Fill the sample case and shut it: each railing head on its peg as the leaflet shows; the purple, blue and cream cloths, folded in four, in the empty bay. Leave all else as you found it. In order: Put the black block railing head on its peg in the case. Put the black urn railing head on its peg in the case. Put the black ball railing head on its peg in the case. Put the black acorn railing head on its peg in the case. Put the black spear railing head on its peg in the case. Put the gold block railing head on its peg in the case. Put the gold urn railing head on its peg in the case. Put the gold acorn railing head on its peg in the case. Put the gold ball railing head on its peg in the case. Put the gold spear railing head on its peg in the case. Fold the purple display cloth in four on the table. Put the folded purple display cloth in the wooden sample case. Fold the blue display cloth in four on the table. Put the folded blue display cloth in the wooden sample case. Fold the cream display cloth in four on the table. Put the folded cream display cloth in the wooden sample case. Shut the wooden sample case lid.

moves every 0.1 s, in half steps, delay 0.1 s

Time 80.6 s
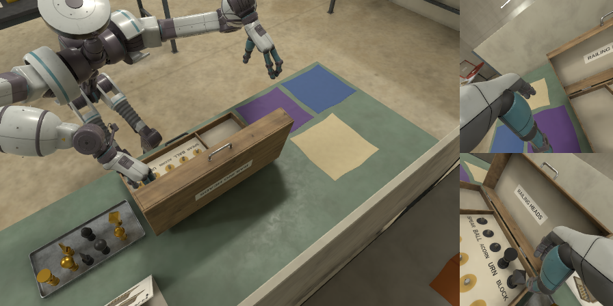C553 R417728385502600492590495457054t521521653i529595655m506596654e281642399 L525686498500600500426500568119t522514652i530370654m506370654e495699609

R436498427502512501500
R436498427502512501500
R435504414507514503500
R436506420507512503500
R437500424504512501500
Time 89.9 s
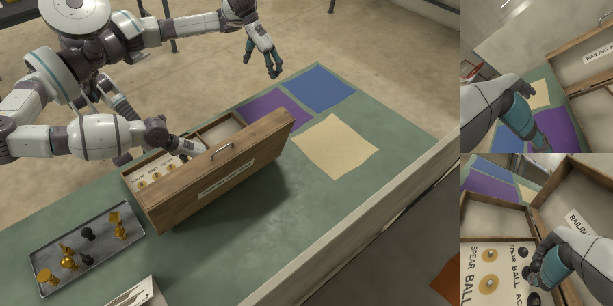C553 R460744421496600501600504496031t522531654i530581654m505582654e329662390 L525687498500600500426500567119t522514652i530370654m506370654e495699609

Rt501500500i500499500m500499500
Rt500499500i500501500m500501500
hold
Rt499500500i500501500m500502500
Rt500499500i500501500
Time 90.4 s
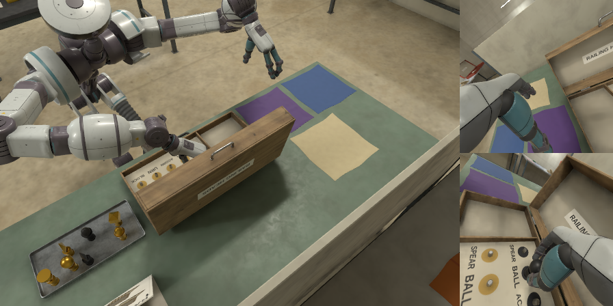C553 R460744421496600501600504496034t523529654i530583655m505584654e329662390 L525687498500600500426500567119t522514652i530370654m506370654e495699609

Rt500495500i500505500m500505500
Rt499493500i500510500m500508500
Ri500510500
Rt499497500i500506500
Rt499500499i500501500
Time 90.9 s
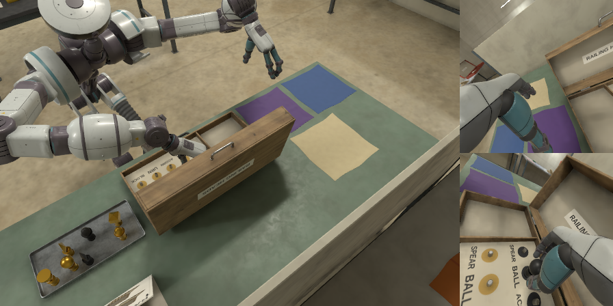C553 R460744421496600501600504496050t522522654i530593655m505592655e329662390 L525687498500600500426500567119t522514652i530370654m506370654e495699609

hold
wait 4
R500488500
R500470500
R500450500
R496438499
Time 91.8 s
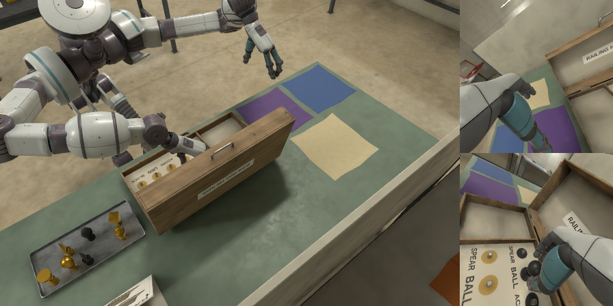C553 R460740421496600501600504496050t521523653i530593655m505593655e329660390 L525687498500600500426500567119t522514652i530370654m506370654e495699609

R479436488500504500500
R457442475500506500500e444486497
R434464462500508500500e424502491
R419488453500508500500
R414502450500508500500
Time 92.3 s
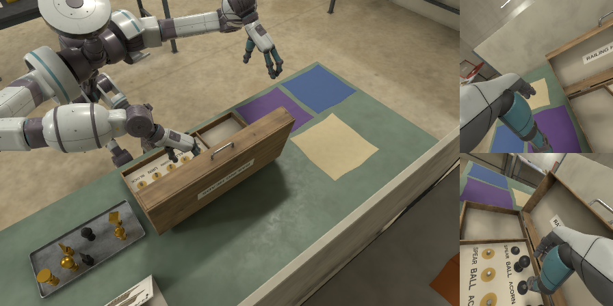C553 R449727414497600501600503491050t521523653i530593655m505593655e317656390 L525687499500600500426500568119t522514652i530370654m506370654e495699609

R417500452500510500500
R417500453500510500500
R415500454500510500500e408526501
R415500452500510500500e408534503
R414500450500508500500e407536507
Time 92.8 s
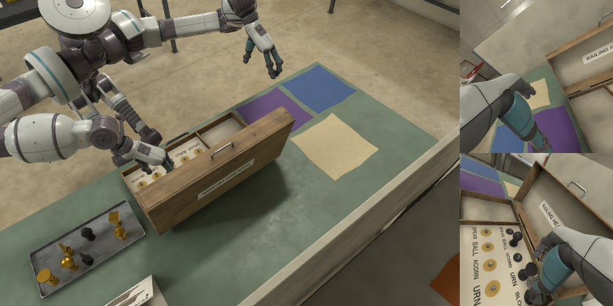C553 R426727401498600501598502482050t521523653i530593655m505593655e291661389 L525686499500600500426500567119t522514652i530370654m506370654e495699609

R416500450500508500500
R416500450498510500500
R418500449498510500500
R418498447500510500500
R419500445500510502500
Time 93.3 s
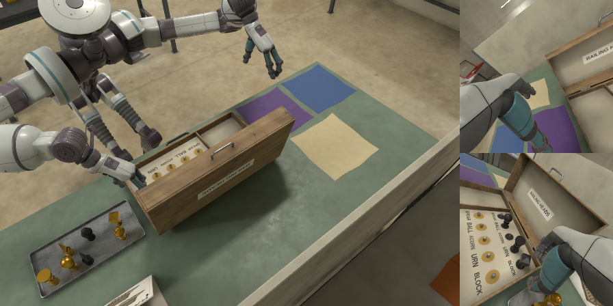C553 R404727387499600500596501474050t521523653i530593655m505593655e267670392 L525687499500600500426500568119t522514652i530370654m506370654e495699609

R423500442500510502500e433542522
R424500440500510500500e436548523
R424500438498510500500
R424500438498508500500
R426500439500508500500
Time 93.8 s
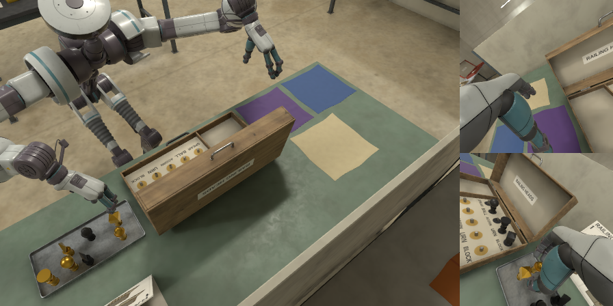C553 R383727371500600500594500465050t521523653i530593655m505593655e248682398 L525687498500600500426500568119t522514652i530370654m506370654e495699609

R428504439500510500500
R432512444498510500500
R452530460
R477546479
R494546493500502502500
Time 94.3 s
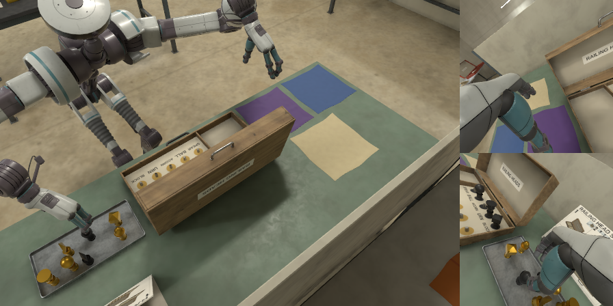C553 R366731358501600500591499459050t521523653i530593655m505593655e236692405 L525686498500600500426500568119t522514652i530370654m506370654e495699609

R500534500
R500518502
hold
hold
hold
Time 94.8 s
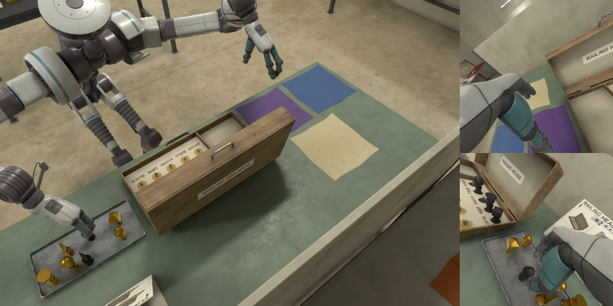C553 R366738357500600500591500458050t521523653i530593655m505593655e235693405 L525686499500600500426500567119t522514652i530370654m506370654e495699609

R502506500
R502514500
R500524500
R500530500
R500532500
R500532500
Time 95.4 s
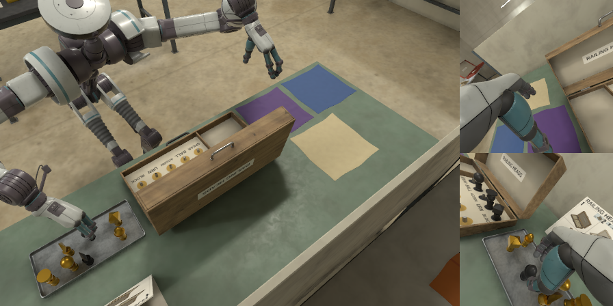C553 R366742357500600500591500458050t521523653i530593655m505593655e235694405 L525687498500600500426500567119t522514652i530370654m506370654e495699609

R500524500
R500516500
hold
hold
R500500500
